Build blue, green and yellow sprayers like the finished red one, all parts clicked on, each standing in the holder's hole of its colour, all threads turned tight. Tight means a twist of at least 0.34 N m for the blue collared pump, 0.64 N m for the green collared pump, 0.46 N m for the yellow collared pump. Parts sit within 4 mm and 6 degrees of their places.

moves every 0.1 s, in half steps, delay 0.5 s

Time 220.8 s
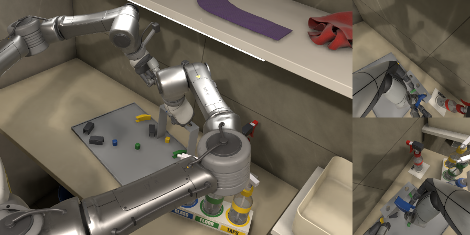C539 R516685483466565568574563476008t516533634i517565635m507548568r489547560e536628372 L509670496568565465515441421009t516467634i517431636m506453580r489456571e398645511

Rt502520493 Lt495533496i506471497m499444541
Rt502520493 Lt497521497i507482497m502448520
Rt502520493 Lm502470503
Rt502520494
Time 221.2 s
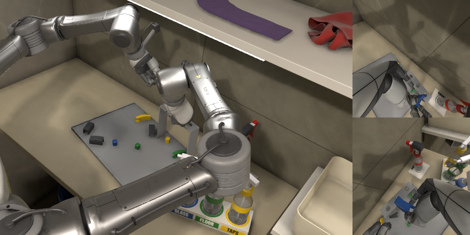C539 R516685483466565568574563476008t516533634i517565635m507548568r489547560e536628372 L509670496568565465515441421018t515472636i517424637m506453587r489456571e398645511

Rt502520494
Rt502520494 L488506497494494501500t500497501i500504501m500505500
Rt502520493 L469518499479484501500t501493501i500507501m500509501
Rt502520493 L451528499467472503500t502490501i500510500m500512500
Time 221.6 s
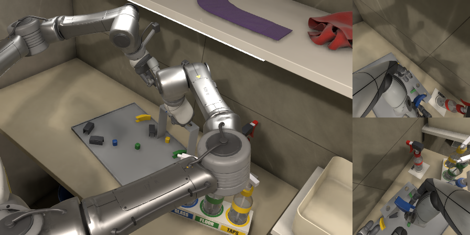C539 R516685483466565568574563476008t516533634i517565635m507548568r489547560e536628372 L509670496568565465515441421102t509510633i524388635m506395636r489456571e398645511

Rt502520493 L439536498458460505500t502489500i500510499m500511500
Rt502520493 L435538495455452506500t502490500i500510500m500511500
Rt502520494 L438536492455448508500t502491500i500509500m500511500
Rt502520494 L443534491457444509500t502490500i500510500m500511500
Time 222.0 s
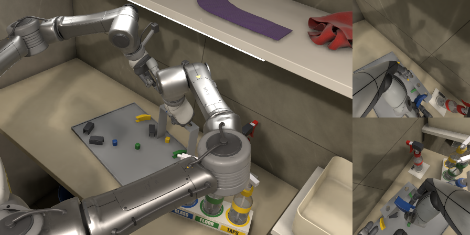C539 R516685482466565568574563476008t516533634i517565635m507548568r489547560e536628372 L508671496569563464518438424102t509509633i526390636m507390635r489456571e397645511

Rt502520494 L446532492461442509500t502489500i500511500m500511500
Rt502520493 L448532492463442510500t502490500i500511500m500510500
Rt502520493i503481493 L450530493463442510500t502491500i500505500m500505500
Rt502520493 L450530493463442510500t500497500i500505500m500503500
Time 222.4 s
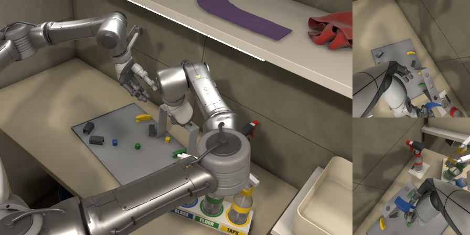C539 R516685483466565568574563476008t516533634i517566635m507548568r489547560e536628372 L495679496577555469539420454075t511495634i526403636m507405635r489456571e387651513

Rt502520493 L453530491465442510500t500497500i500503500
Rt502520494 L455528492467440511500t499500500i500502500
Rt502520494 L457526492467440511500t500494499i500503499m500504499r500500499
Rt502520494 L458528496467440509500t500498500i500501500m500501500r500501500
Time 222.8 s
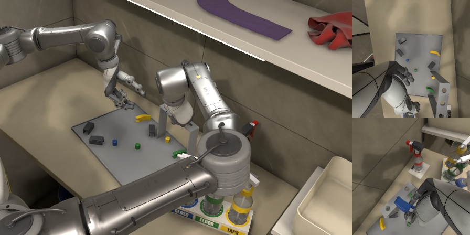C539 R516685483466565568574563476008t516533634i517565635m507548568r489547560e536628372 L484686496583554488554416499049t513483634i526417636m507418635r489456571e378656513

Rt502520494 L460528497467440509500t500497500i500502500m500502500
Rt502520493 L459528499467438509500t500501500i500499500m500498500r500500501
Rt502520493 L461526499470438507500t500501500m500499500
Rt502520493 L463528500470438507500i500499500
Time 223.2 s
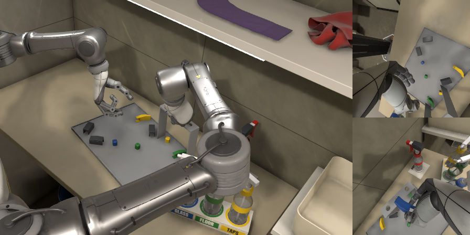C539 R516685483466565568574563476008t516533634i517566635m507548568r489547560e536628372 L474693496580559510550425543044t514480634i526420636m507420635r489456571e370660513

Rt502520494 L462528504470438507500
Rt502520494 L464528506470438507500
Rt502520494 L466530506472438506500
Rt502520493 L467532509472438506500
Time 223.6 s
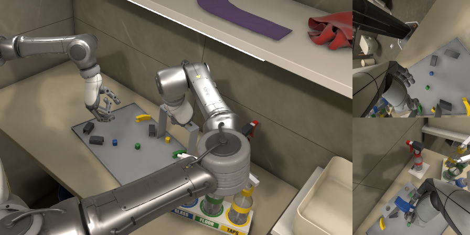C539 R516685483466565568574563476008t516533634i517566635m507548568r489547560e536628372 L465699497567569528527443578040t514477634i526421635m507421635r489457571e361663511

Rt502520493 L468530513472438504500
Rt502520493 L469532518473436502500
Rt502520494 L469534519473436502500
Rt502520494 L470536524473436500500e463512483
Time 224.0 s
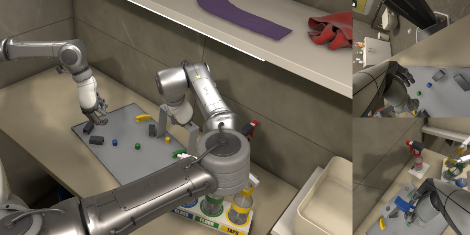C539 R516685483466565568574563476008t516533634i517566635m507548568r489547560e536628372 L457706498547580538489462592041t514478634i526420635m507421635r489456572e352664509

Rt502520494 L471536528474436498500
Rt502520493 L471540534476436497500
Rt502520493 L474542539479436495500
Rt502520493 L480538541483444494500
